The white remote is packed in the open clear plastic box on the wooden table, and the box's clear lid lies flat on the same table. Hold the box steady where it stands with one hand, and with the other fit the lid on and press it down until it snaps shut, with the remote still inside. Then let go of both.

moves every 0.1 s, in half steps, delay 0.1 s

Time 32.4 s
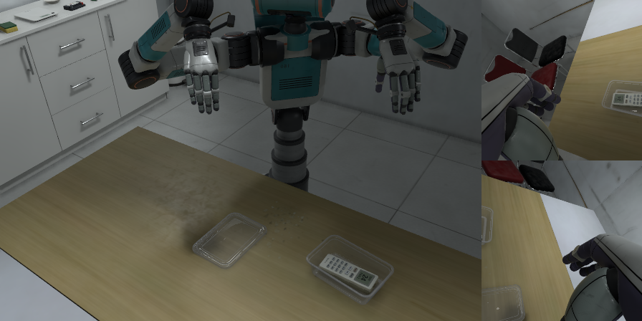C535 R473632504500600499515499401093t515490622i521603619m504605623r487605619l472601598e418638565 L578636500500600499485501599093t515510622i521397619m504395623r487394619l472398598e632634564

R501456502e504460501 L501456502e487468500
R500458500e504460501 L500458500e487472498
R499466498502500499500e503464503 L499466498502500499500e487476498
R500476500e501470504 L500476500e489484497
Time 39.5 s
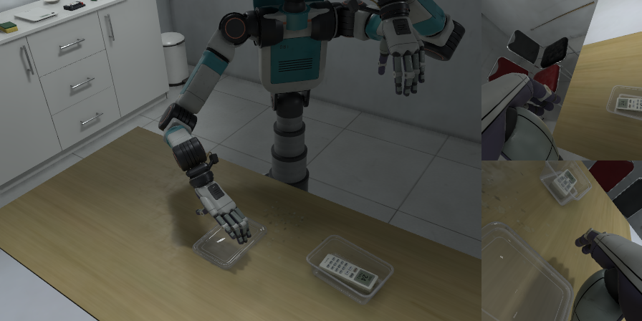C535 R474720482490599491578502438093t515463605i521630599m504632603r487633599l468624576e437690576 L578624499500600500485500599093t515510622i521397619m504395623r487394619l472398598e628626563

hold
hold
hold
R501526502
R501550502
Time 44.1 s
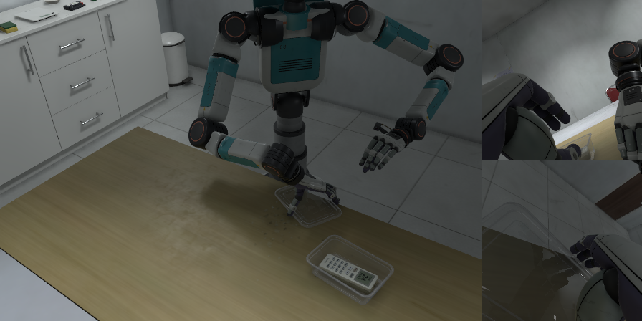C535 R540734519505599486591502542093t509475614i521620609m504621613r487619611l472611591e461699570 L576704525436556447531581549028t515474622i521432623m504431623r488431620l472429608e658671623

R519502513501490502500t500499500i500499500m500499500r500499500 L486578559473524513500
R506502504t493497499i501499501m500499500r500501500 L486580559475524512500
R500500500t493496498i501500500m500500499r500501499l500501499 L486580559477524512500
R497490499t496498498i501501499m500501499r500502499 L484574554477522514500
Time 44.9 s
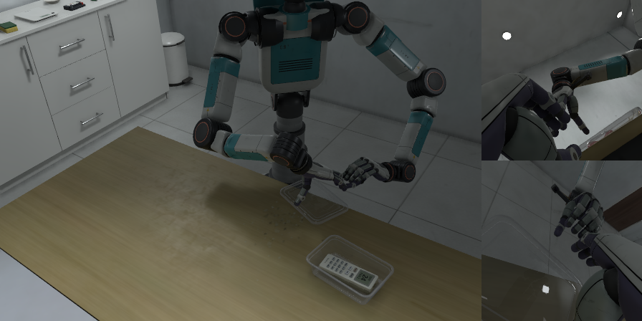C535 R543724521506599488589500546093t509470611i521623606m503625609r487623608l471615588e465698566 L568730543417531454527595515028t515474622i521431623m504431623r488431620l472429608e646689620

R485478461516530491500 L482510491
R485490461518530490500r500501499 L482510491
R487494460518528490500t501500500 L484510490500500500500
R488494464514526491500 L485508492
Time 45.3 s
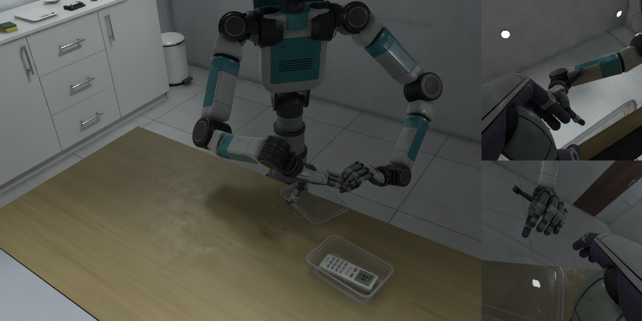C535 R540720513512599500596488524093t514468608i521625604m503627608r487627604l469620582e465697565 L564733541417531454527595515028t515474622i521431623m504431623r488431620l472429608e643691617

R493494479508516493500t501500500 L490504495
R498498494
R500500500500502500500
R498500501
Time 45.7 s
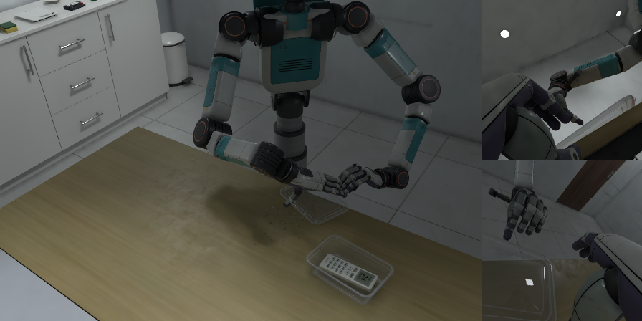C535 R539719509516599504598483514093t515468608i521625604m503627608r487627604l469620582e465697565 L563734540417531454527595515028t515474622i521431623m504431623r488431620l472429608e641693616

hold
Rt500502503i500497503m501499501r500498501
Rt502507508i501493507m501494505r499482509l500494506
Rt502514512i502486511m502486511r500440509l503466520
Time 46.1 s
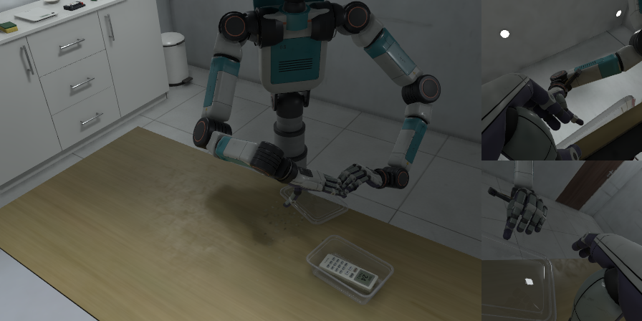C535 R539719509516599504598483513093t515469610i521624606m504626609r487626605l469620583e465697565 L563734540417531454527595515028t515474622i521431623m504431623r488431620l472429608e641693616

Rt500518510i502483511m502484511r502419488l507434513
Rt500513505i502489506m502487508r504431466l511426485
Rt499507502i501492504m501491505r503464466l509450472
Rt500502500l505480478
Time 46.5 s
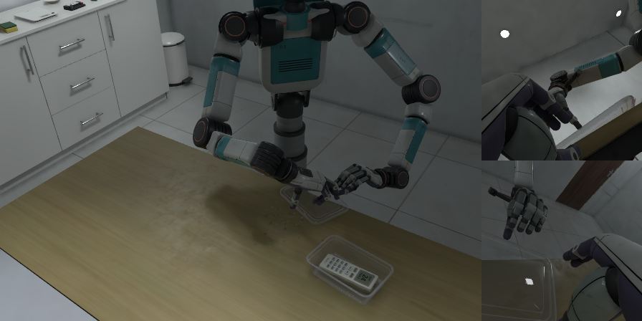C535 R539719509516599504598484513093t516487622i524607618m506609621r490538591l478544590e465697565 L563734540417531454527595515028t515474622i521431623m504431623r488431620l472429608e641693616

Rt499502499l502494488
R499498498500502500500t499503500i500498501m500497500r501499497l502498493 L496500499
R494496483507512496500t499506500i500495502m500494500 L482500491500496500500
R488492468514524491500t500508500i500492502m500492500r500499499 L467500481500494500500
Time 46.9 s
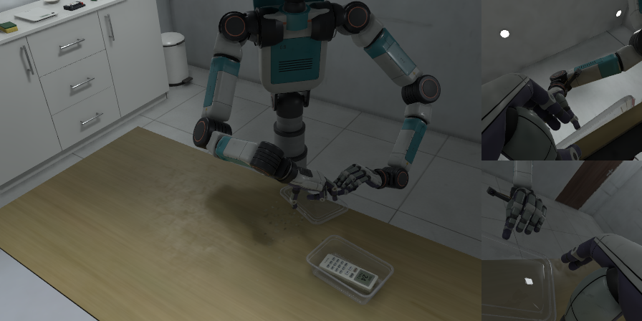C535 R539719508517599504598483511093t515491622i524603619m506604623r491532579l481533572e465697565 L562734539417531454527595515028t515474622i521431623m504431623r488431620l472429608e641693616

R486490463516528491500t500510500i500491503m500490500 L459498478500494500500
R486490463516530491500t500511500i500491502m500489500l501500500 L461498477t500498500i500501500m500502500r500503500l500503500
R486490463516530491500t500511500i500493502m500489500 L472498484t500495500i500504500m500505500r500506500l500506500
R486490464515528489500t500503500i500493501m500495500 L482498491r500506500l500506500
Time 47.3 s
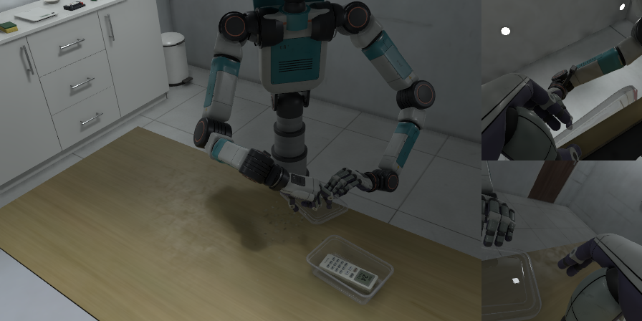C535 R536717500526596512596476487073t515503622i524592622m506591623r491531578l481533571e465696564 L554734534419531451526595516026t516473622i521432623m504432623r488432620l472430608e637696614

R486490463515528489500t500501500m500497500 L492500496t499495500i500504500m500505500r500506500l500506500
R485492461518530490500t500501500 Lt499496500i500504500m500505500r500506500l501505500
R485490461518530490500 L497500499t500496500i500505499m500505500r500506500l501504500
R486490463516530491500t500501500m500498500r500500499 Lt500495500i500505499m500505500r500506500l500505500
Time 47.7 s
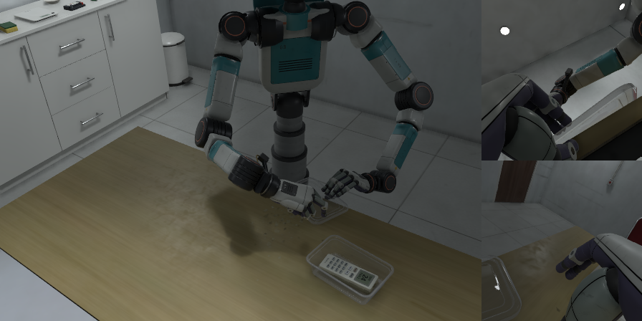C535 R533715492537591518588472463064t515507622i524586623m506587623r491531579l482533571e466696563 L552734533419531451526595516014t515467622i521437623m504438623r488440620l472438608e635697613

R486492463516530491500t500506499i499496500m500495499r500499497l501499499 Lm500505500r500506500l500505500
R486492464516530491500t500500499i500501500m500499500r500500499l501500500 Lt500496500i500501500m500505500r500505500l500505499
R488490464516528491500t499500500i500501500m500502500 Lt500495500m500505500r500501499l500505499
R486490464516528491500t500498500 Lt500495500m500505500r500500499
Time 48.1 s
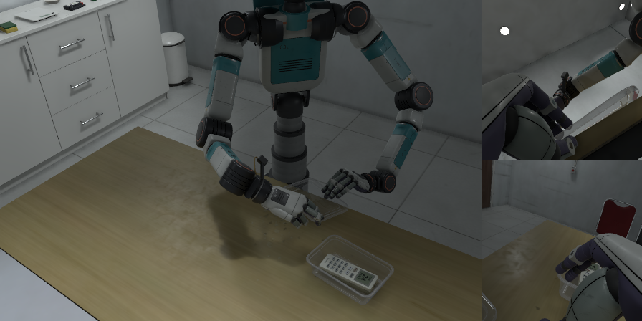C535 R531713484546586520577472443058t515511622i524584623m506584623r491531577l482532570e467695563 L552734533419531451526595516005t515463622i521441622m504444623r487446620l472443607e635697612

R486490464516530491500m500501500l500500501 Lt500500499i500503499m500500499l500501500
R486492464516530491500 Lt500501499i500505499m500500499
R486492464515530489500 Li500503500
R486492464515530489500 L500498500i500498501
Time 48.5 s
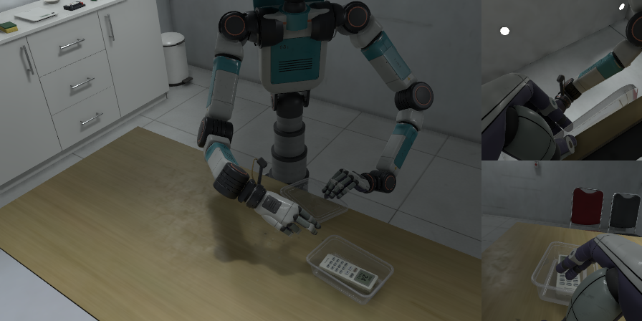C535 R528711475559579519557476422062t515509622i524586623m506586623r491531578l481532570e468694561 L552734533419531451526595516003t515462622i521445621m504444623r487445619l472446607e635697613

R486492464516528491500 L500492500i500501500
R486490464516528491500 L500482500i500504499
R486490464516530491500 L501468502t501495499i500502499m500502499
R486492464516530491500 L501454502t501488496i500505499m500504499r500501500l500502500
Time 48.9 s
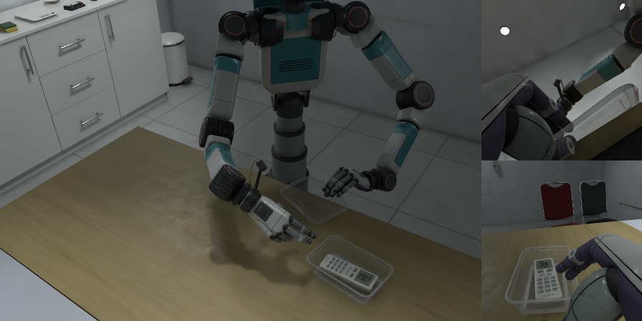C535 R525709466568572514537483408062t515509622i524586623m506586623r491531578l481532571e469694560 L552731533419531451526595516002t515462622i521446621m504444623r487445619l472446607e636697613

R487492466516530491500 L501436497t502483493i499507498m500505498r500502499
R487496466516530491500 L501420489t502484493i499509497m500505498
R486506464516530491500 L502424468499498498500t502484493i499510496m501506497l500502500
R487522466516528491500 L505438444501496496500
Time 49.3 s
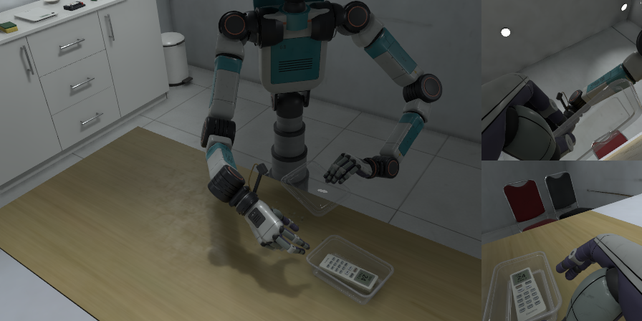C535 R522708458576565506514493401062t515509622i524586623m506586623r491531578l481532571e470693559 L552716532419531451527595516000t515459621i521446621m504446623r487447619l472448607e642692614

R493554477511518494500 L508454426502494493500m500505498e503478457
R497578490503508497500 L506462422500492494500t501484493e495480451
R497556499502504499500 L508466420500492494500e490484451
L507468424502494493500
